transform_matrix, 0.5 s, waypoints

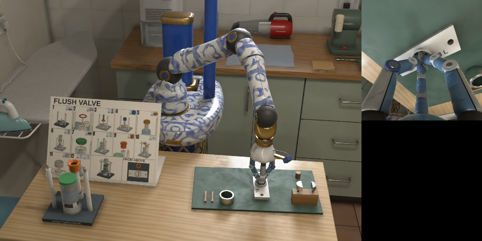R 424 383 45, 1 1 -100, 54 -84 0, 0, tips 0 -8 146, 9 5 147, -6 3 147. Base. Camera 1836 309 1102, -85 -13 -51, -14 99 -1
matrix: 0.840 0.542 0.008 0.424 0.542 -0.840 0.008 0.383 0.010 -0.002 -1.000 0.045; gripper: 0.000; thumb: 0.000 -0.008 0.146; index: 0.009 0.005 0.147; middle: -0.006 0.003 0.147
base: 0.000 0.000 0.000

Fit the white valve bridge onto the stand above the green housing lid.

matrix: 0.745 0.668 0.008 0.447 0.668 -0.745 0.000 0.317 0.007 0.005 -1.000 0.076; gripper: 0.033; thumb: 0.000 0.016 0.128; index: -0.026 -0.015 0.116; middle: 0.026 -0.015 0.116
